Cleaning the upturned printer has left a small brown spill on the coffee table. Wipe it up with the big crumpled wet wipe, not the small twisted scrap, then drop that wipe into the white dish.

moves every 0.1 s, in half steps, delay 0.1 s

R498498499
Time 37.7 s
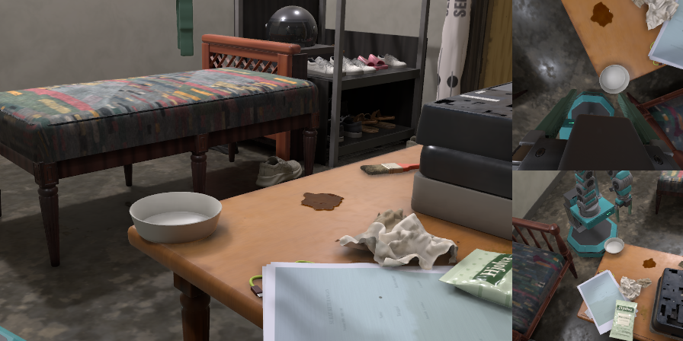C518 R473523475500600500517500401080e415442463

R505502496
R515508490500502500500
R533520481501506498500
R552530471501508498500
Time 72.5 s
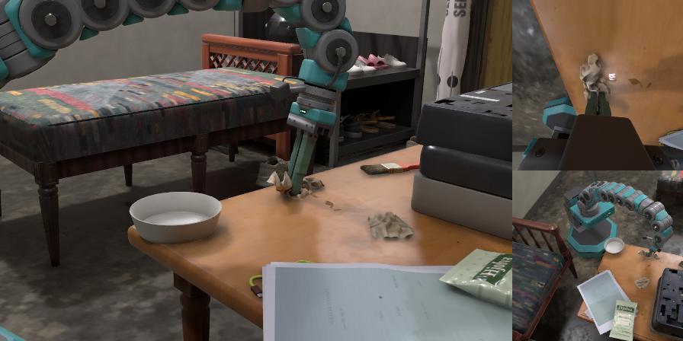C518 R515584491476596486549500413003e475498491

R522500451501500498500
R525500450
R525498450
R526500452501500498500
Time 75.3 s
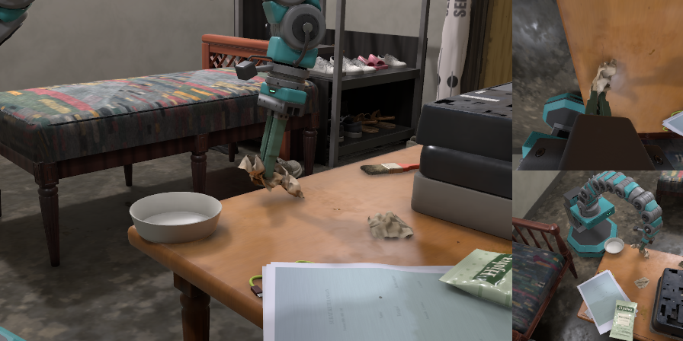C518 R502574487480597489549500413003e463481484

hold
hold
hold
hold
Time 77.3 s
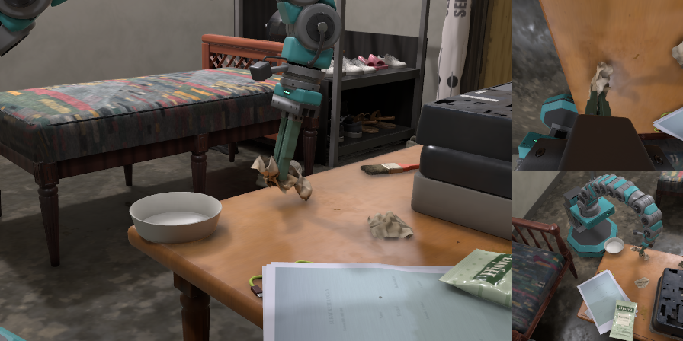C518 R510575481479597488549500413003e467484482

R554514459
R545520463497500501500
R536524472
R527530480
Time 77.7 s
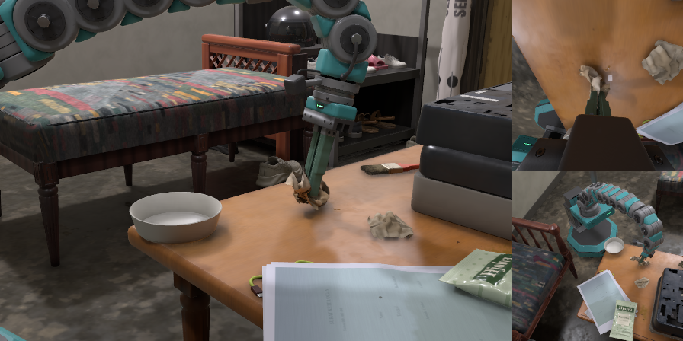C518 R521579473478597488549500413003e477496478

R522528485500500500500
R510518494
R496504507
R481498524499500502500
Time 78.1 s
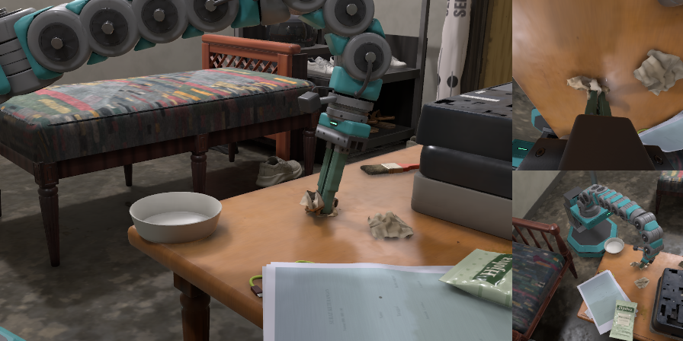C518 R525584471477597488549500413003e481505477

R475496534
R474498540
R472500539
R477498531499500502500
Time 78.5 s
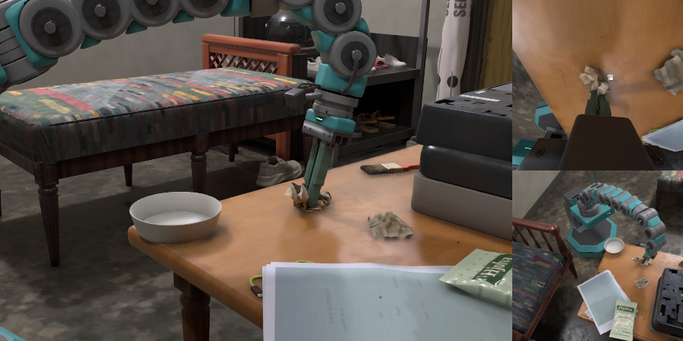C518 R519584479477596487549500413003e478500481

R484496521
R493498512
hold
hold
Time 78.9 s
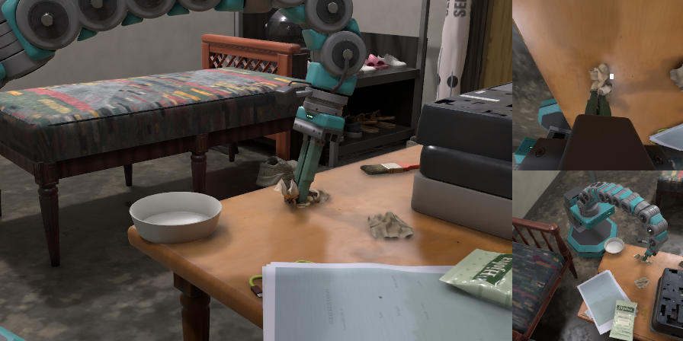C518 R516584483476596486549500413003e476498485

hold
hold
hold
hold
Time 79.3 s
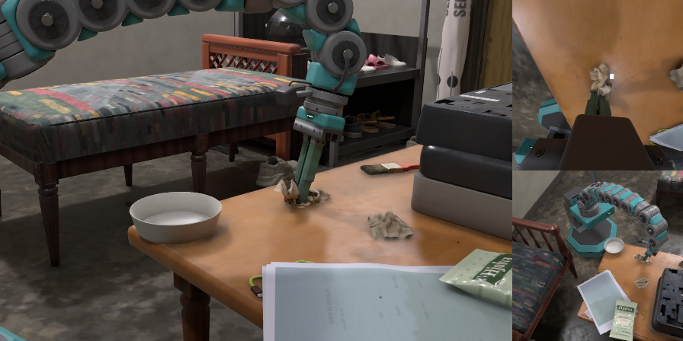C518 R517584483476596486549500413003e476498485

R500496500
hold
hold
hold
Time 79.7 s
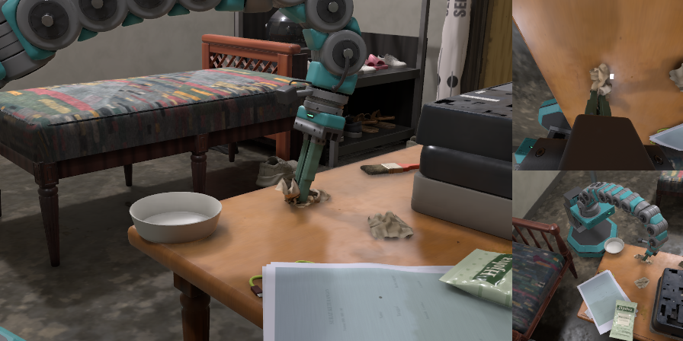C518 R517584483476596486549500413003e476498485

hold
R496494495502500496500
R489488492505500491500
R481476490509500484500
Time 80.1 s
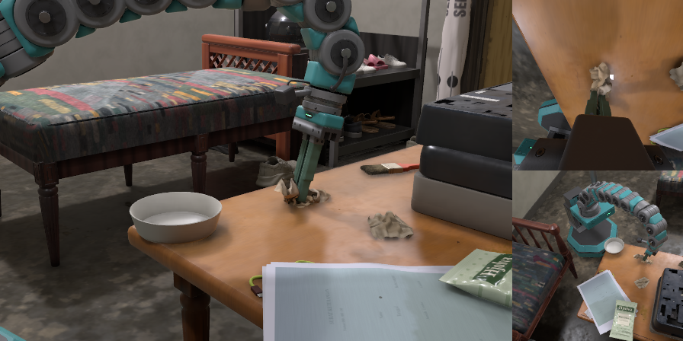C518 R516584483477596487549500413003e475497484

R471472487510500481500
R467464485514500478500
R467462485516498475500
R465460481515500472500
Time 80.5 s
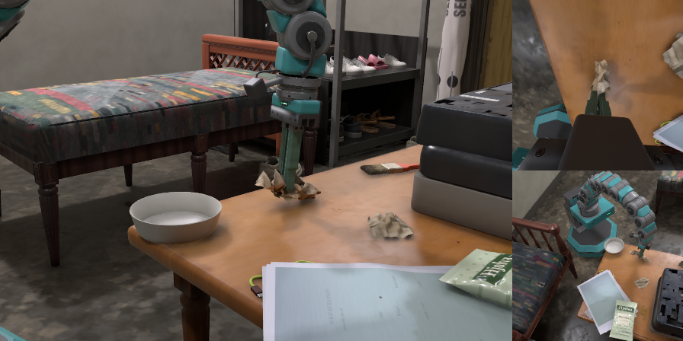C518 R510577480493600496549500413003e463482476

R461458479515500472500
R456460476517500473500
R450464475515500476500
R437472469
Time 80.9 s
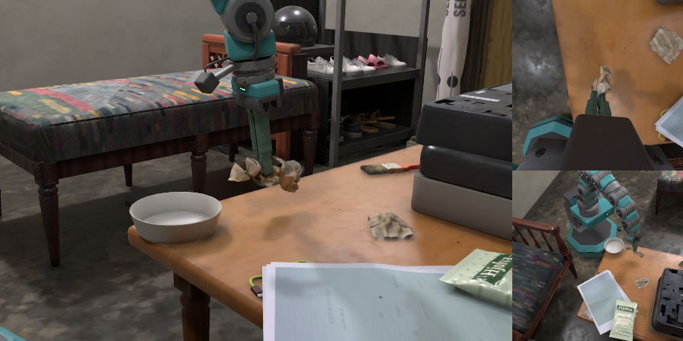C518 R501569475515599508549500413003e444467461

R420480459497500505500
R407492453491500518500
R404496451489500521500
R411508454490500522500
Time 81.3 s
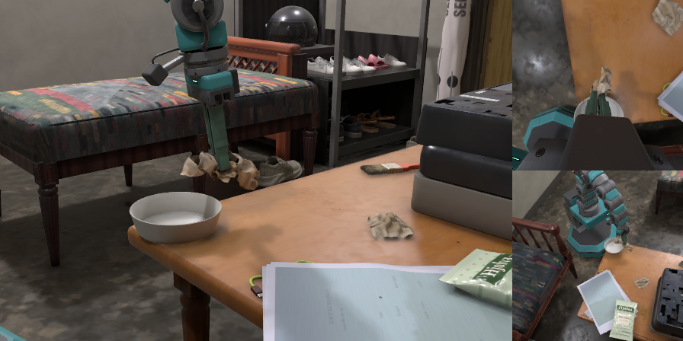C518 R484566466511599506549499413003e429460454

R430522465492500519500
R454536475493500512500
R476550485
R489550494498500504500
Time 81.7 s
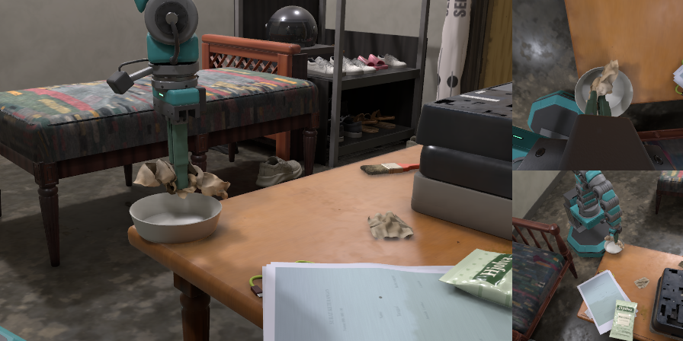C518 R471572460501600501549500413003e425460452

R495540497
R498522499
hold
hold
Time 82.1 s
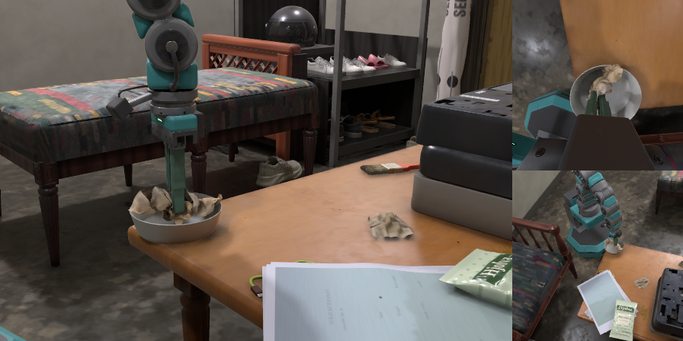C518 R470580459500600500549500413003e429464453

hold
hold
hold
hold
